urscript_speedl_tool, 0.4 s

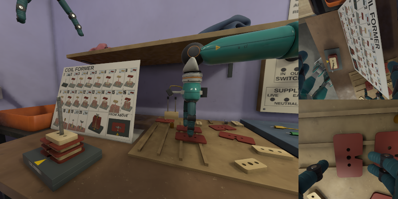R 137 125 329, -1 100 -1, 31 1 95, 64, tips 0 -41 145, 12 40 146, -12 40 146. L -319 -218 361, 4 99 15, 59 -14 79, 126, tips 0 75 145, 12 -74 147, -12 -74 147. Base. Head -3 6. Camera 182, 0 10 100, 100 0 0

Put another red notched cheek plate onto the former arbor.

speedl(in_tool([-0.002, 0.003, 0.014, 0.00, 0.00, 0.00]), a=5) # right
rq_move(124) # right
set_thumb([0.000, 0.000, 0.000]) # right
set_index([0.000, 0.000, 0.000]) # right
set_middle([0.000, 0.000, 0.000]) # right
speedl(in_tool([0.000, 0.000, 0.000, 0.00, 0.00, 0.00]), a=5) # left
rq_move(0) # left
set_thumb([0.000, 0.000, 0.000]) # left
set_index([0.000, 0.000, 0.000]) # left
set_middle([0.000, 0.000, 0.000]) # left
set_base([0.000, 0.000, 0.000])
set_head([0.00, 0.00])
